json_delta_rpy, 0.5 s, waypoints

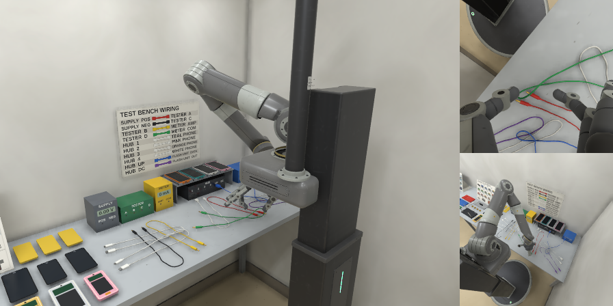R 328 -114 64, 5 5 -100, 76 65 7, 64, tips 0 -45 169, 30 125 157, 0 42 172, -30 125 157. Base. Camera -559 854 721, 71 -64 -30, -67 -74 1

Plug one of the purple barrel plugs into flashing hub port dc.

{"arm": {"position": {"x": 2.0, "y": -38.0, "z": 40.5}, "rotation": {"roll": 0.0, "pitch": -0.1, "yaw": -1.9}, "grip": 0.23, "thumb": {"thumb_x": 0.0, "thumb_y": 12.4, "thumb_z": -11.4}, "index": {"index_x": 0.0, "index_y": -0.1, "index_z": 0.1}, "middle": {"middle_x": 0.0, "middle_y": -16.8, "middle_z": -12.2}, "ring": {"ring_x": 0.0, "ring_y": 0.3, "ring_z": -0.2}}}
